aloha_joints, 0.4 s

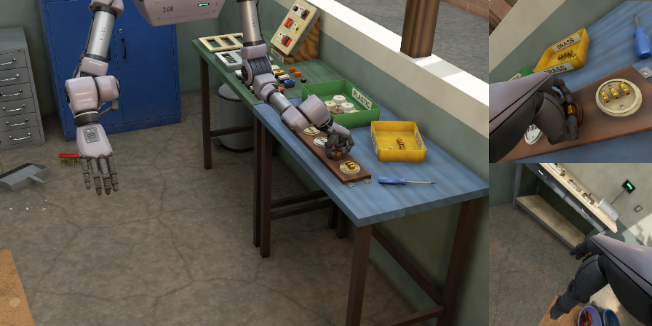R joints 25 25 93 25 -81 1, 592 -425 998, 0 0 -100, 100 0 0, 96, tips 15 -12 123, 26 105 124, 5 106 125, -16 106 122, -40 102 103. L joints 11 1 73 -36 -90 100, 442 386 788, 0 0 -100, 14 -99 0, 12, tips 15 -27 109, 23 -65 110, 5 -43 74, -11 -41 66, -27 -38 59. Torso joints 518. Base. Camera 1955 -669 1820, -78 36 -50, 42 91 0
[0.187, 0.016, 1.279, -0.624, -1.567, 1.742, 0.12, 0.015, -0.027, 0.109, 0.023, -0.065, 0.110, 0.005, -0.043, 0.074, -0.011, -0.041, 0.066, -0.027, -0.038, 0.059, 0.441, 0.443, 1.619, 0.438, -1.409, 0.020, 1.00, 0.015, -0.012, 0.123, 0.026, 0.105, 0.124, 0.005, 0.106, 0.125, -0.016, 0.106, 0.122, -0.040, 0.102, 0.103, 0.518, 0.000, 0.000, 0.000]

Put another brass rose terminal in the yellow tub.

[0.187, 0.015, 1.262, -0.624, -1.554, 1.750, 0.04, 0.015, -0.032, 0.109, 0.021, -0.058, 0.110, 0.005, -0.043, 0.074, -0.012, -0.041, 0.066, -0.027, -0.038, 0.059, 0.440, 0.444, 1.620, 0.439, -1.409, 0.021, 1.00, 0.015, -0.012, 0.123, 0.026, 0.105, 0.124, 0.005, 0.106, 0.125, -0.016, 0.106, 0.122, -0.040, 0.102, 0.103, 0.518, 0.000, 0.000, 0.000]
